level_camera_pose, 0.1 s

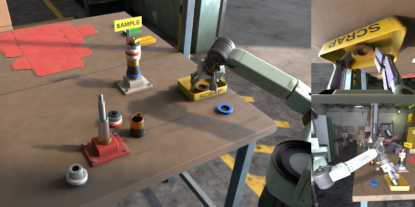R 199 657 1055, -9 84 54, -100 -5 -8, 64. Camera 687, 1 58 81, 100 -2 0
R550664514491584554400495492064

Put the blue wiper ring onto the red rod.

R550660514
